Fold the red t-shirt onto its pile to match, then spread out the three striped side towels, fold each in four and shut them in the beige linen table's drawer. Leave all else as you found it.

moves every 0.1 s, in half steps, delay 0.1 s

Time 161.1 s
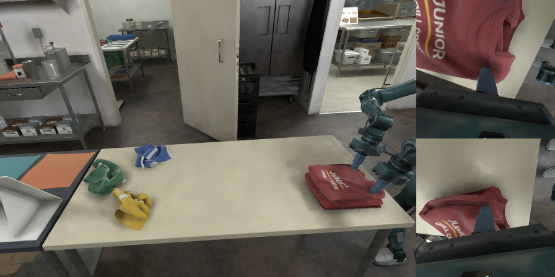C532 R649669441474596489597526502000e694623514 L649669407473596509596526504000e694592338

R506502501
hold
hold
R500488500 L506496499
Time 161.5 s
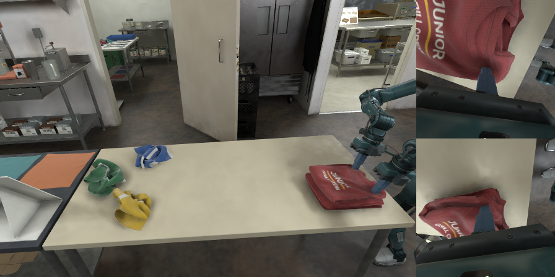C532 R649669441475596489597526502000e695623515 L649669407473596509596526504000e694592338

R502472500 L506480499501498496500
R502456500 L502462498
R502446502500500500510 L501446496500500500510
R506442513502500500508 L506444489498500500508
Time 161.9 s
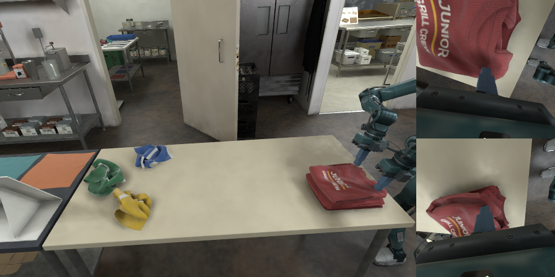C532 R650661441475596489597526502001e693620515 L650662407474596510597525505000e694588336

R511446524504500499513 L511446479496500499515
R515452535506500499500 L518452470494500499500
R518460543508502499518 L524458463492498499516
R519466549508502501500 L526466459490498499500
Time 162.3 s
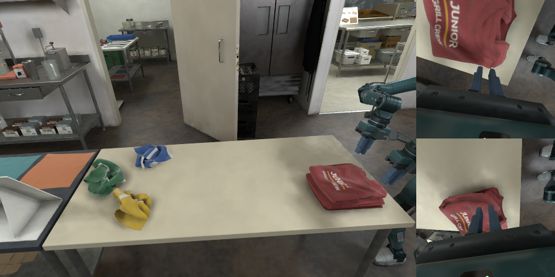C532 R653650448475596493597526503023e693616520 L654651400475597505597525504023e698582331

R519472549508502499507 L526472457490498499507e520472473
R516480543508500499500 L524478463492498499500
R512486530506500499500 L516486472494500499500
R508494515 L508494485
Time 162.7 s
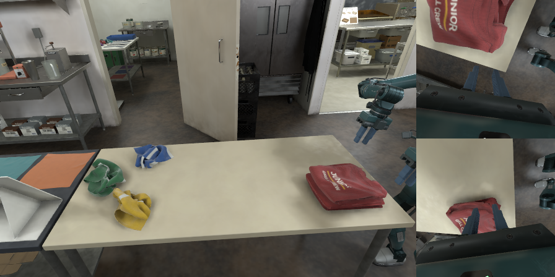C532 R656646457475597498597525504030e695613526 L659646393475597500597525504030e701578326

hold
hold
hold
hold
R505496519 L509496481
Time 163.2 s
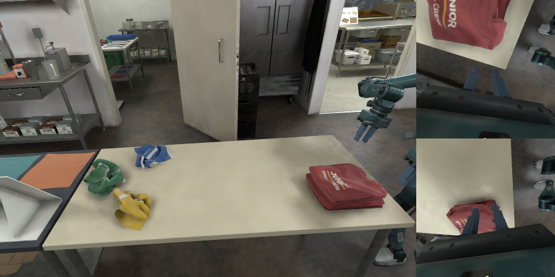C532 R657645458475597499597525504030e695613526 L659646392476597499597525503030e702578325

R512492542500500500503 L518492460500498500503
R521486566500500498500 L529484438500498498500
R525482580501500496504 L536480420
R528482587501498496500 L539480413499500496500
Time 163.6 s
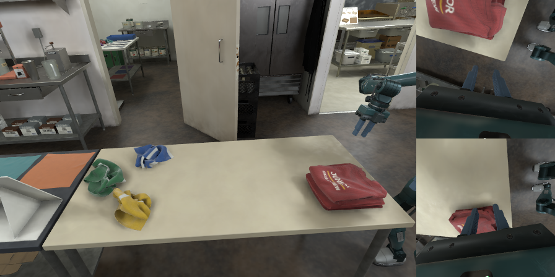C532 R660643470476597499597524503034e702610537 L665643380476597499597524504033e712577315

R530482589501498496500 L539480411
R530480589503500496500 L539480413501498496500
R528480589503500496504 L541480413501498494504e590500452
R528482589501498496500 L541480411
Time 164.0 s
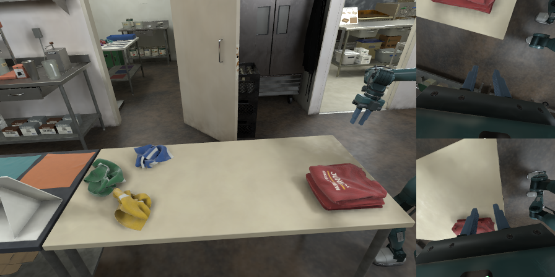C532 R667638489478598499598522504038e717603552 L674639361479598500598521505037e731578303

R527482591501498496500 L539480411499498496500
R530482589501500496500 L539480413499498496500
R528482585501500496500 L538480417
R522484570501500496500 L532484430499500496500
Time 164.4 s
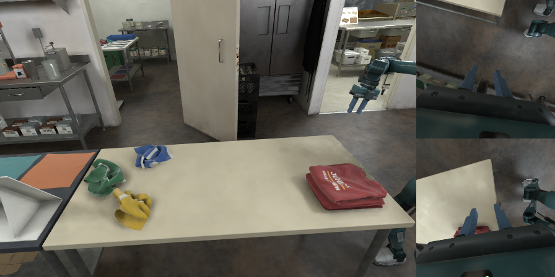C532 R673634510481598499598519505038e735592562 L683634340481598499598519506037e751581296

R515488551501500496503 L522488449499500496503
R506496527 L510494473
R503500510 L503498492500498500500
L500500500
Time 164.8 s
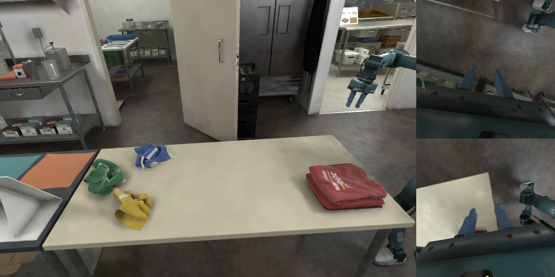C532 R675633515483598499598518505041e742588564 L685633335482598499598518506040e758583296

R500500500
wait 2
B500499500
B500497501
B499494501
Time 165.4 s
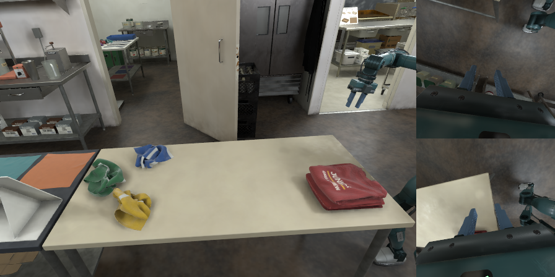C532 R675633516483598499598517506041e742588564 L685633336482598499598518506040e758583296

B498491502
B498487502
B498484503
B497481504
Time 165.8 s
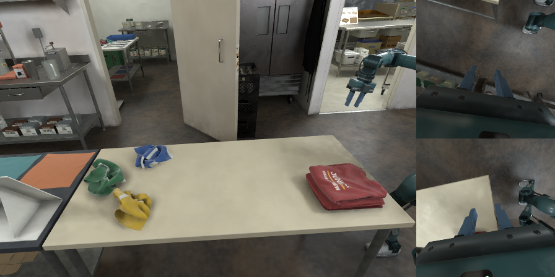C532 R675633520483598499598517506041e741588569 L686633340482598499598518507040e759583301

B497479505
B497476505
B496473505
B496471506
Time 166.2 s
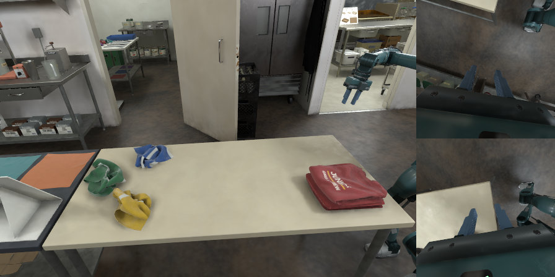C532 R674633529483598499598517508041e740588579 L688633349482598499598518508040e762583311

B495469506
B495467507
B495465507
B495464507
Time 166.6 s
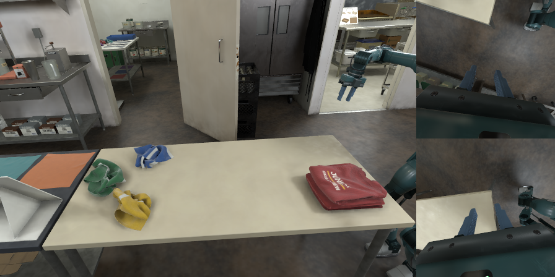C532 R673633541483598499598517510041e738588592 L692633362482598498598518510040e766583325

B495463507
B495462508
B494461509
B494460508
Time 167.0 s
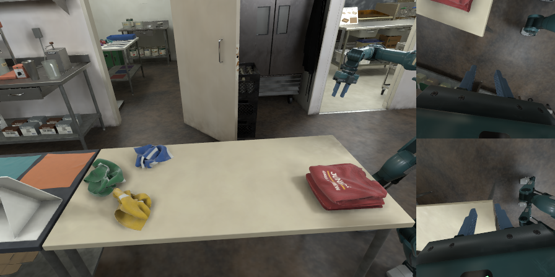C532 R672633555483598498598517512041e736588608 L694633377482598498598518513040e769583342

B494460508
B495460508
B495460508
B494461508
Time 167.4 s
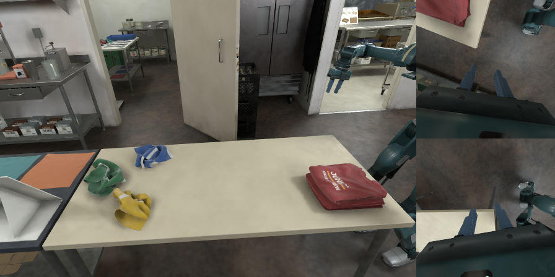C532 R671633568483598498597517514041e733588624 L697633390482598497597518515040e773583359

B494462508
B495463508
B495465507
B495466507
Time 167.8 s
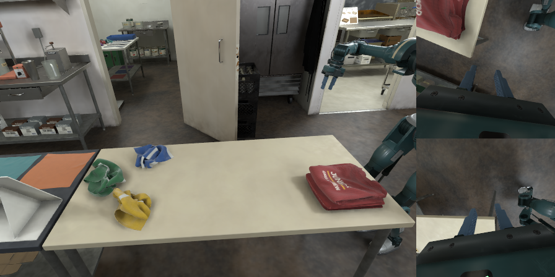C532 R669633584483598497597517516041e730588640 L699633407483598497597518517040e776583375

B495468506
B496470506
B496472506
B496474505
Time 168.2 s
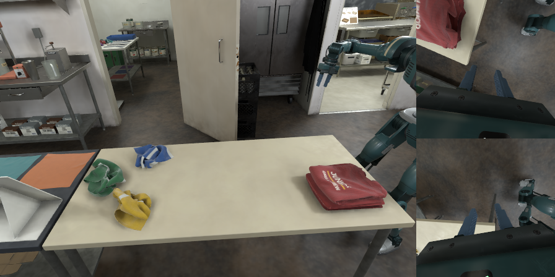C532 R667633595483598497597517518041e727588652 L701633419483598497597518519040e778583388

B497477504
B497480504
B498483504
B498486503
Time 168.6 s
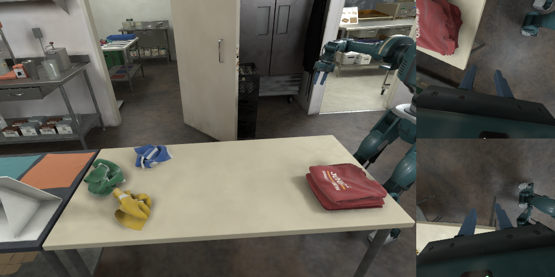C532 R666633603483598497597517519041e725588660 L702633427483598496596518520040e779583398

B498489502
B499493502
B499496501
hold
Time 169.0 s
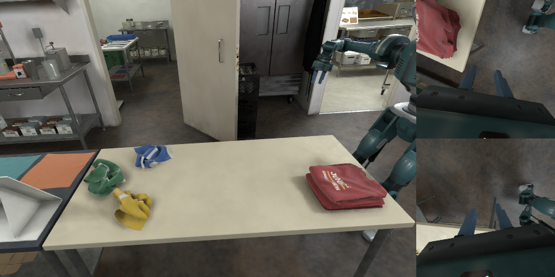C532 R665633606483598497596517520041e724588664 L702633430483598496596518521040e780583401

B500498502
B500496504
B500494507
B499492510
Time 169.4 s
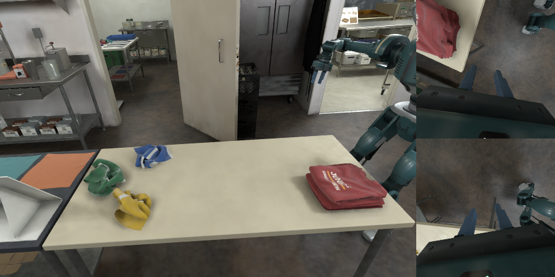C532 R664633606483598497596517521041e722588665 L703633430483598496596518522040e781583403

B499490513
B499487515
B500485517
B499484520
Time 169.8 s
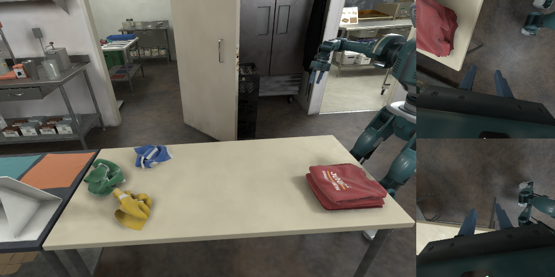C532 R661633606483598496595517525041e716588667 L707633432483598496595518525040e786583408

B499482523
B499480525
B499477527
B499476529
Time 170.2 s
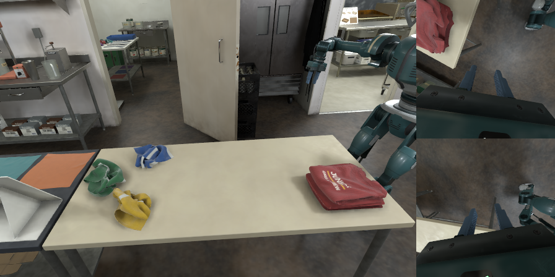C532 R654633606483598495593517532041e705588671 L714633436483598494593518533040e794583418

B499474532
B499472534
B498471536
B498470537
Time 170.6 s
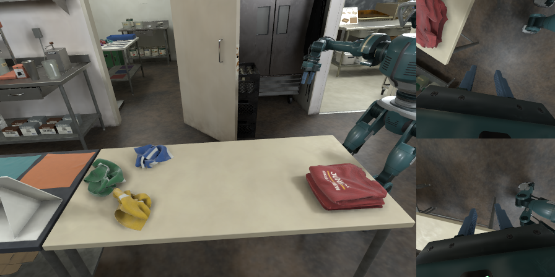C532 R647633606484598493590517540041e690588675 L721633441484598493590518541040e804583432

B499468539
B499466541
B499465543
B499464544
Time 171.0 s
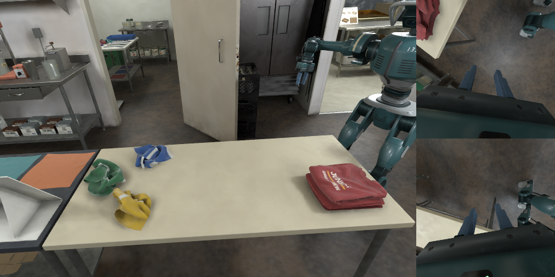C532 R636633604485598491584517552041e671588678 L731633451485598491583518553040e814583451

B499463545
B499462546
B499461547
B499461548
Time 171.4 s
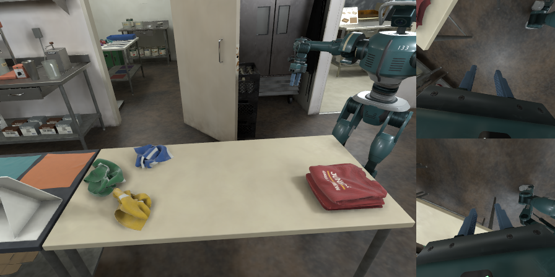C532 R624633600486598489576517563041e649588678 L740633462486598489575518564040e822583473

B498460549
B498460550
B499459550
B499459550
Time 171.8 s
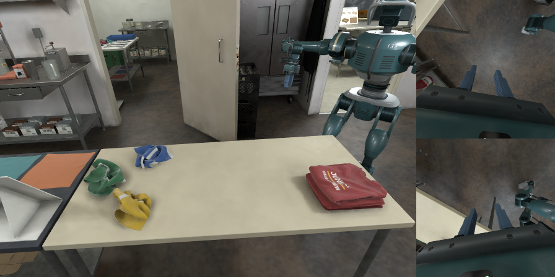C532 R613633594488598487565517574041e626588675 L748633475488598487565518574040e828583498

B499459550
B499459550
B499459550
B499459550
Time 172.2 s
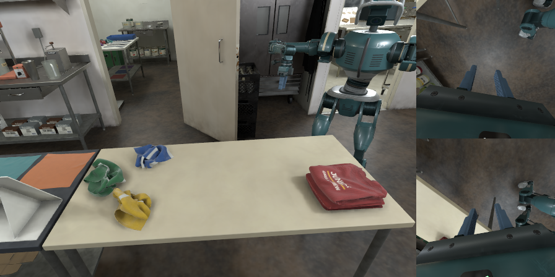C532 R603633587490598486554517583041e603588669 L754633489490598485553518583040e829583524

B499459550
B499460549
B498461548
B498462547
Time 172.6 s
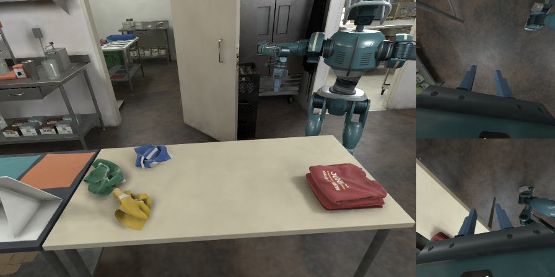C532 R595633579492598485543517589041e582588659 L758633502492598484542518589040e827583549

B499462546
B499463545
B499464544
B499466542
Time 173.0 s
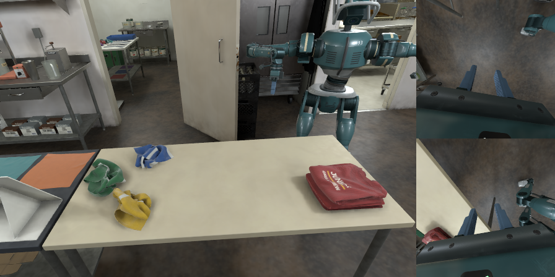C532 R587633569495598484528517594041e564588648 L759633517495598483528518594040e822583572

B499467541
B499468539
B498469537
B498471535
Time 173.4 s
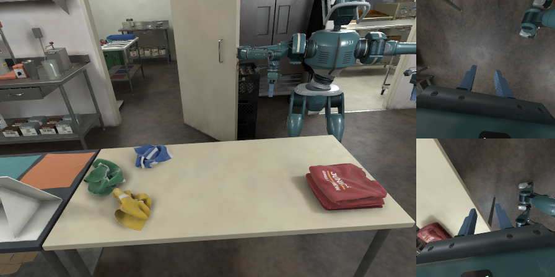C532 R582633561496598483518517597041e550588636 L759633528497598482518518597040e815583591

B499473534
B499474532
B499476529
B499478526
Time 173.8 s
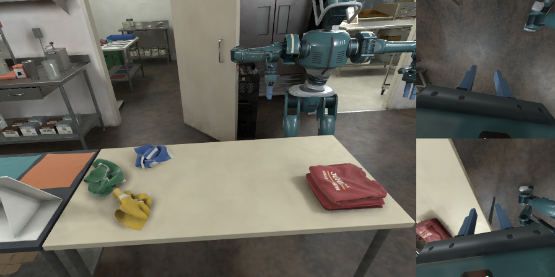C532 R579633553498598483509517598041e540588625 L758633538498598482508518598040e807583606

B499480524
B499482522
B499484520
B499486518
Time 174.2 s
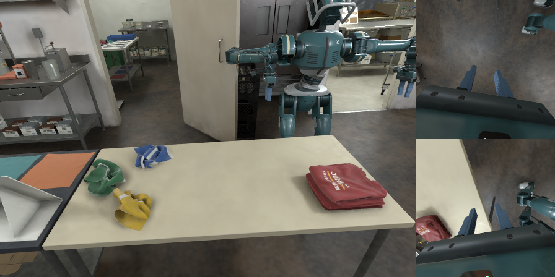C532 R577633548499598483502517598041e533588617 L757633545500598482501518598040e801583615

B499488515
B499490512
B500493509
B500495506
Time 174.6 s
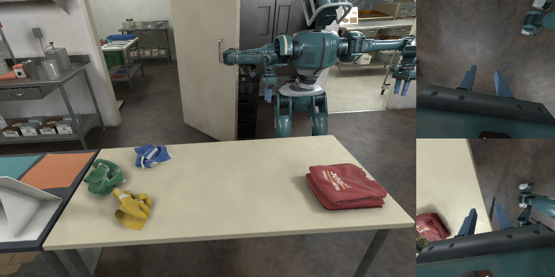C532 R576633544500598483498517598041e529588612 L756633549501598482497518598040e798583621

B500497504
hold
B500499500
B500497499
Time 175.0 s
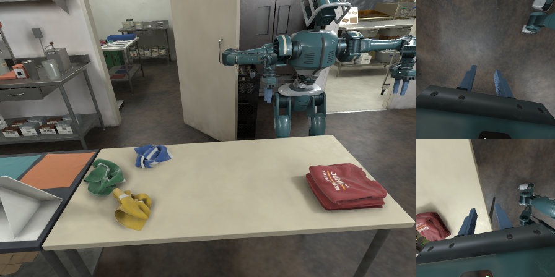C532 R576633543500598483497517598041e529588611 L756633550501598482496518598040e797583622

B500495500
B501494500
B501493500
B501491500
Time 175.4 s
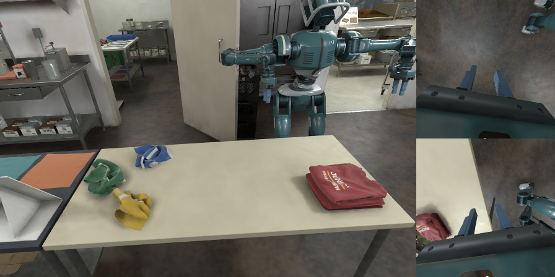C532 R573633543500598483497517598041e526588611 L753633550501598482496518598040e795583621

B500489500
B501487500
B501485500
B501484500
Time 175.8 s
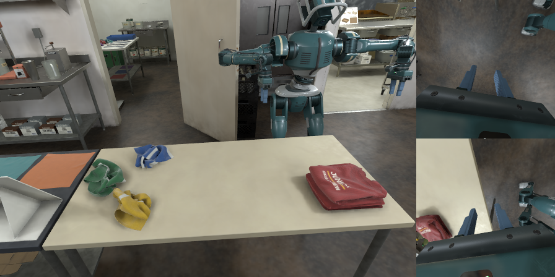C532 R568633543500598483497517598041e521588611 L748633549501598482496518598040e789583621

B501483500
B502481500
B502480500
B502478500
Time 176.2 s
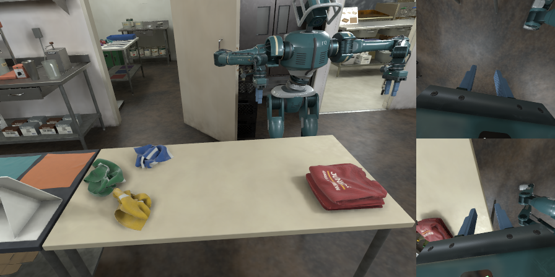C532 R561633542500598483497517598041e513588610 L741633549501598482496518598040e781583620

B502477500
B502476501
B502474500
B502473500
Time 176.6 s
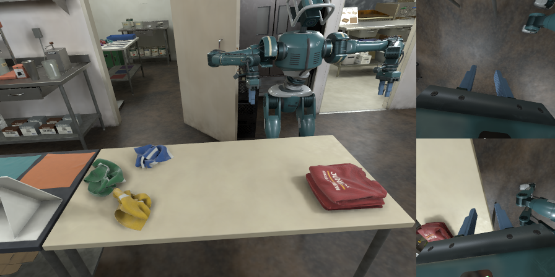C532 R550633540500598483497517598041e503588608 L730633547501598482496518598040e771583619

B502472500
B502470500
B502469500
B503468500
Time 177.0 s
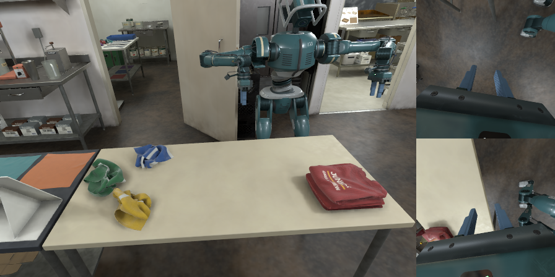C532 R537633539500598483497517598041e490588607 L717633546501598482496518598040e758583617

B503467500
B503466500
B503465500
B503464500
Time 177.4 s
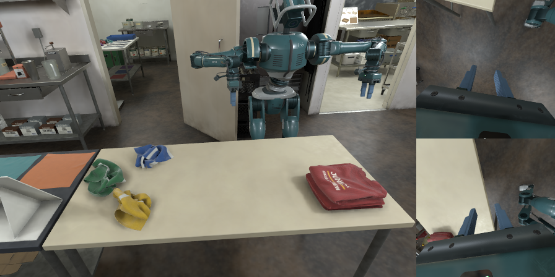C532 R524633538500598483497517598041e475588605 L704633544501598482496518598040e744583616

B502464500
B503463500
B503462500
B503461500
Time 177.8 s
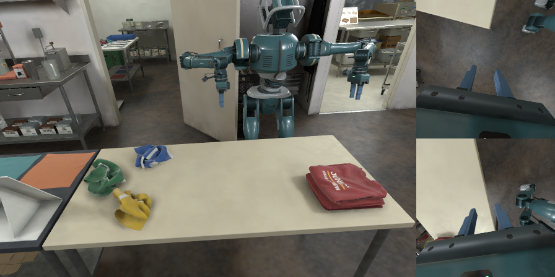C532 R508633536500598482497518598041e459588603 L688633543501598482496518598040e728583614

B503461500
B503460501
B503460501
B503459500
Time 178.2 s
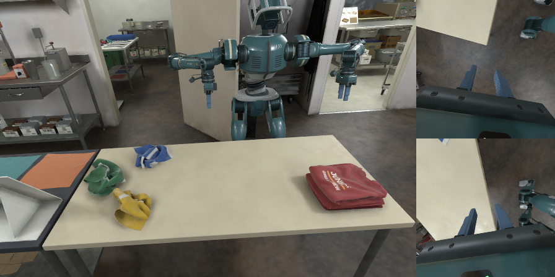C532 R492633534500598483496517598041e442588601 L672633541501598482496518598040e711583612

B503459499
B504459500
B504459500
B503458500
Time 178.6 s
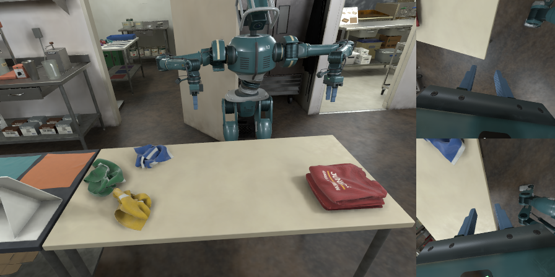C532 R472633531500598483497517598041e425588599 L652633538501598482496518598040e693583610

B503458500
B503458500
B503459500
B503459500
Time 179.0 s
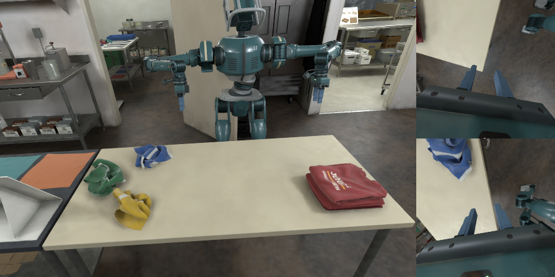C532 R454633529500598483497517598041e407588597 L634633536501598482496518598040e675583608

B504459500
B504459500
B503459501
B503460501
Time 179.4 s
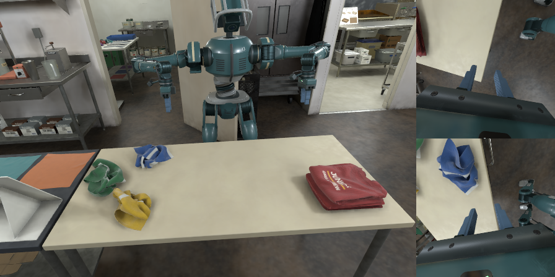C532 R436633527500598483496517598041e389588595 L616633534501598482496518598040e657583606

B503460500
B503461500
B503461500
B503462500
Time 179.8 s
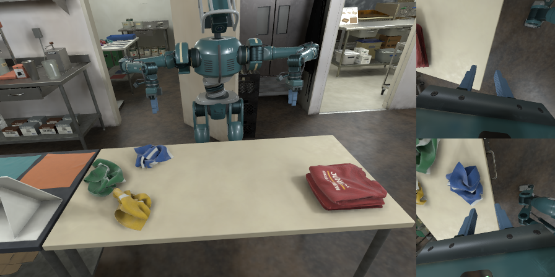C532 R421633525500598483496517598041e372588593 L601633533501598482496518598040e641583604

B503463500
B503464500
B503465500
B503466500
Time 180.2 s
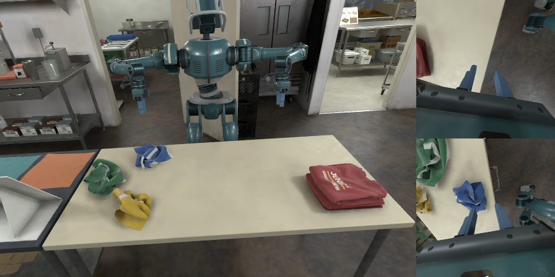C532 R404633523500598483496517598041e357588591 L584633530501598482496518598040e625583602

B502466500
B502467500
B502468500
B503470500
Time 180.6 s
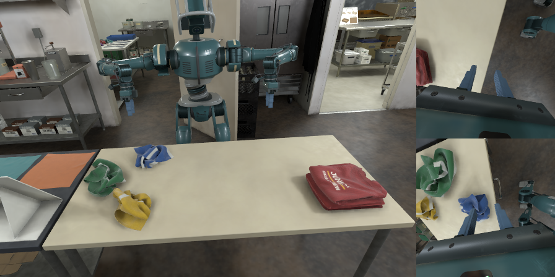C532 R391633522500598483496517598041e342588590 L571633529501598482496518598040e611583601

B503471500
B502472500
B502473500
B502475500
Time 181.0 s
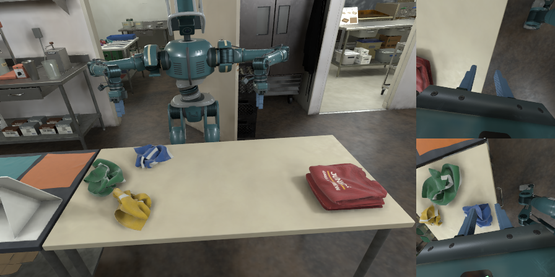C532 R379633520500598483496517598041e330588588 L559633528501598482496518598040e599583599

B502476500
B502477500
B502479500
B501481500
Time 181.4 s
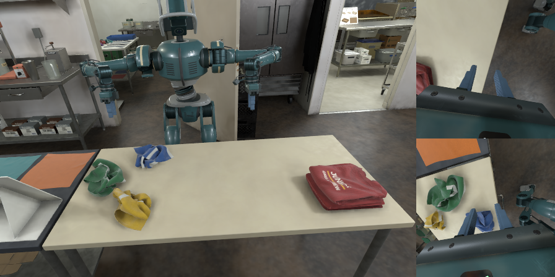C532 R369633519500598483496517598041e321588587 L548633526501598482496518598040e589583598

B501482500
B501483500
B501485500
B501486500
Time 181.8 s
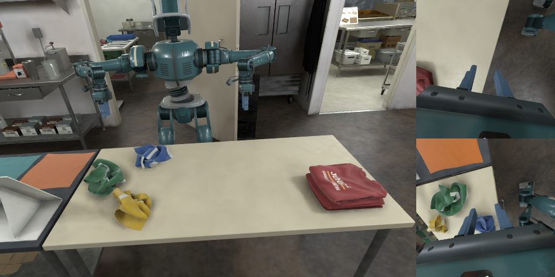C532 R360633518500598483496517598041e313588586 L540633525501598482496518598040e582583597

B501488500
B501490500
B501491500
B501493500
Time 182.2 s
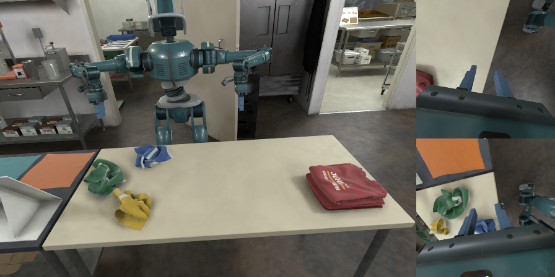C532 R356633518500598483496517598041e309588586 L536633525501598482496518598040e577583597

B501495500
B500496500
hold
hold
